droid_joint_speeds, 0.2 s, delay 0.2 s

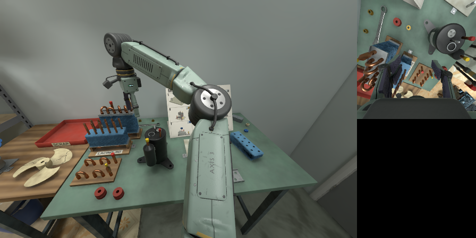R joints 0 120 -77 70 115 -110 118, 635 353 241, 0 1 -100, -64 -77 -1, 72. Torso joints 592. Base. Head 17 33. Camera 242 26 493, 81 24 -54, 29 -96 0

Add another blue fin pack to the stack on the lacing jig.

[0.62, -0.13, 0.27, 0.34, -0.07, -0.07, -0.74, 0.40, 0.003, 0.000, 0.000, 0.00, 0.00, 0.00]
